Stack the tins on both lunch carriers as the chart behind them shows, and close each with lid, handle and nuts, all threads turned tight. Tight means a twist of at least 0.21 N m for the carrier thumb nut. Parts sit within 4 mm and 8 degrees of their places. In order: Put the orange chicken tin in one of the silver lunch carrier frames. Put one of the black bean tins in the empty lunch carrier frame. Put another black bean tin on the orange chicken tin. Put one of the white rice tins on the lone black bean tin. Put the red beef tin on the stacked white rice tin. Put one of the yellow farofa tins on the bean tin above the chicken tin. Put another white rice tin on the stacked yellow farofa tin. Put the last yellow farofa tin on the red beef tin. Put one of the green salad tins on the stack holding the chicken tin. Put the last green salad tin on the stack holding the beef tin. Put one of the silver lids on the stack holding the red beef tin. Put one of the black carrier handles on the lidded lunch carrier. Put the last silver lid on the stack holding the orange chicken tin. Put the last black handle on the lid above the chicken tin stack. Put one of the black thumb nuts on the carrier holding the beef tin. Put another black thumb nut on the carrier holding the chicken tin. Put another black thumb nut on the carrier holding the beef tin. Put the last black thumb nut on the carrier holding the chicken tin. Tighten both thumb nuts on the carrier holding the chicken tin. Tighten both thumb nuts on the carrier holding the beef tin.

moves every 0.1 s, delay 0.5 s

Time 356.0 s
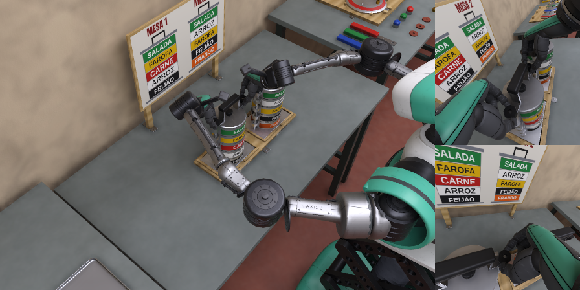C550 R529740500465594494485500599009t513530624i516564625m506545562r490543556l478542551e628708512 L505740473534594502504500400010t515472624i515438625m507455562r490457555l478458551e535711382

R500500500500504499500
R499500500500504499500
R500500500500504500500
R500500500500500500500 L500500500
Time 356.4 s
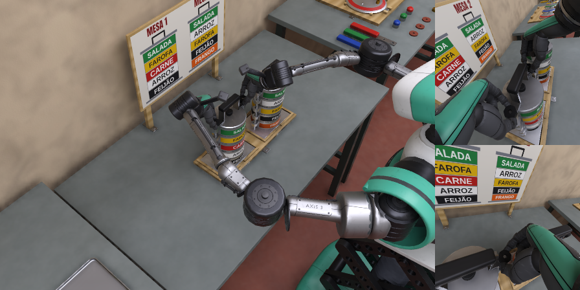C550 R529740500465594496489500599009t513530624i516564625m506545562r490543556l478542551e627708511 L505740473534594502504501400010t515471624i515438625m507455562r490457555l478458551e535711382

hold
hold
hold
hold
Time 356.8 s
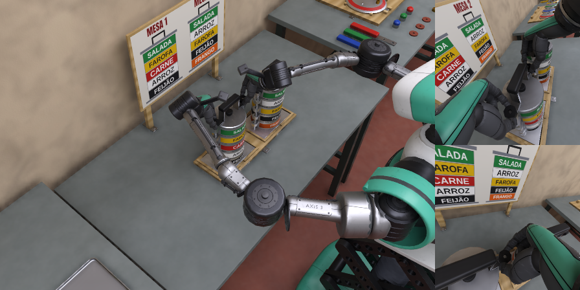C550 R529740500465594497493500600009t513530624i516564625m506545562r490543556l478542551e626708510 L505740473534594502504500400010t515471624i515438625m507455562r490457555l478458551e535711382

Rt516540480 Lt503462483i507536481
Rt509520494i502482494 Lt501481494i503519493
Rt500499500i500500501 Lt500501500i500500501
Ri500501500 Li500499500
R500500500t501499500i500501500 Lt500501500i500499500
Rt502499500i500501499 Lt499501499i500499499
Rt501497500i500503500 Lt499502499i500497499
Rt503492500i500507500m500499505r500499504l500500502 Lt499506500i500493500m500500502r500501502l500501501
